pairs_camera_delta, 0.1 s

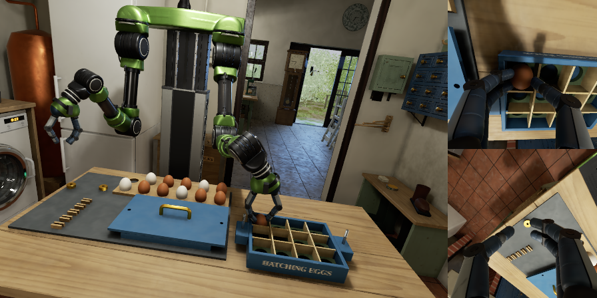R -588 -35 904, -21 96 21, 62 -4 79, 25, tips 0 -22 145, 12 20 146, -12 20 146. L 120 214 786, -5 95 31, 99 8 -8, 26, tips 0 22 145, 12 -21 147, -12 -21 147. Base. Camera 501, 12 -94 -32

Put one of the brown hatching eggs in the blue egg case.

R: position x=+0 y=+0 z=+0 grip=+1 thumb thumb_x=+0 thumb_y=+0 thumb_z=+0 index index_x=+0 index_y=+0 index_z=+0 middle middle_x=+0 middle_y=+0 middle_z=+0 | L: position x=+0 y=+1 z=+0 grip=-14 thumb thumb_x=+0 thumb_y=-4 thumb_z=-1 index index_x=+0 index_y=+3 index_z=-1 middle middle_x=+0 middle_y=+4 middle_z=-1 | base forward=+0 left=+0 turn_left=+0.0
